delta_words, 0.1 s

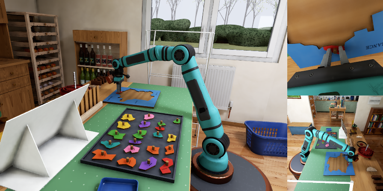R -185 495 1493, 0 100 0, -24 0 -97, 24. Camera 527, 1 33 94, 100 -4 0

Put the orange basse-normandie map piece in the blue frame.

R right 1 up 10 tipaway 0
